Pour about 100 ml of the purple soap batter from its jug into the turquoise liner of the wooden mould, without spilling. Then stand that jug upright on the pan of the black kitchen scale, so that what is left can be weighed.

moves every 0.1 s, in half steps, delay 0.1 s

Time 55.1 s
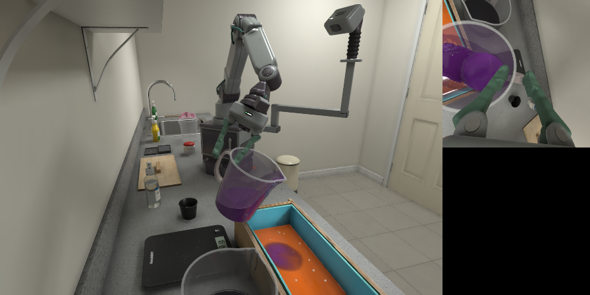C519 R500551378450574455413460529028

hold
hold
hold
R500498500499500498500
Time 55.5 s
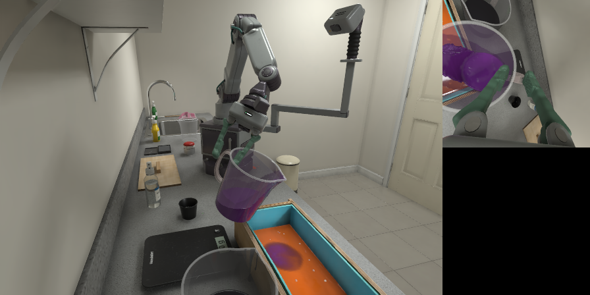C519 R500551378450574455413459529028

hold
hold
hold
hold
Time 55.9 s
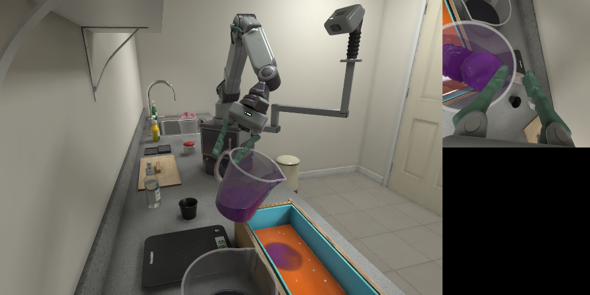C519 R500551378451574455413460529028

hold
hold
hold
R492498502499504498500
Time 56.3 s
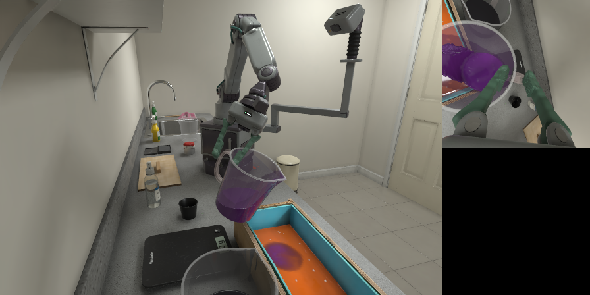C519 R500551378451574455413460529028

R482496504498506496500
R469498506496510491500
R460500510494514487500
R449506513492518484500
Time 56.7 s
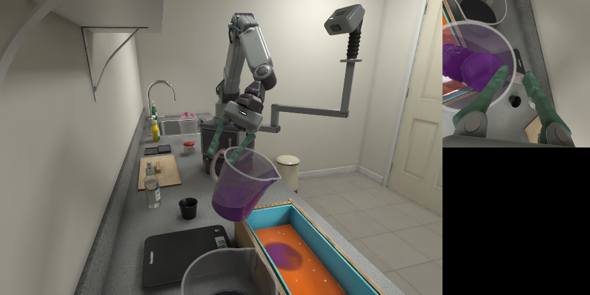C519 R495551379451576456413464535028

R442512514488520479500
R441522515484520476500
R441530515484522476500
R437540517485524478500
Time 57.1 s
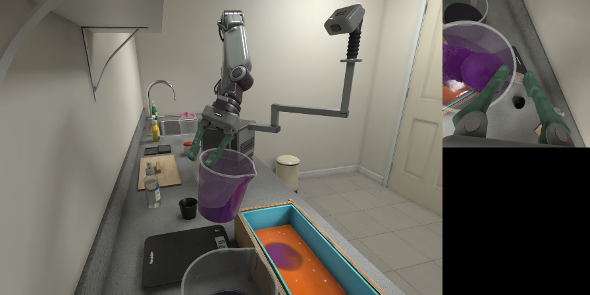C519 R483555382457578455415482550028

R435548518487524482500
R435556518489526485500
R439560516493526490500
R447556514495524494500
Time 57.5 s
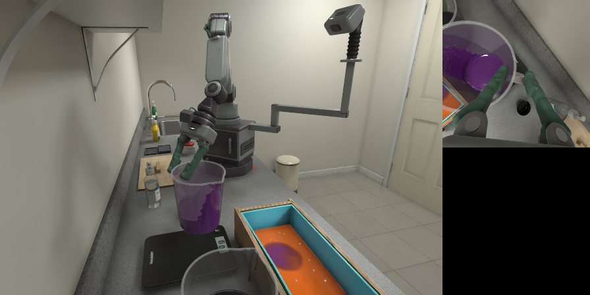C519 R469566386458579456425497566028

R456546510496520497500
R469532506499514498500
R484520503499508498500
R495508503
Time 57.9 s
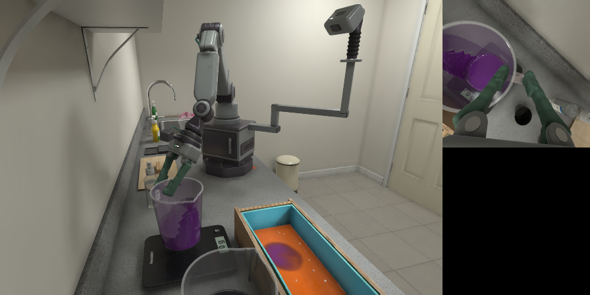C519 R460575387454580461434499575028

R498500501
R500498500
hold
hold
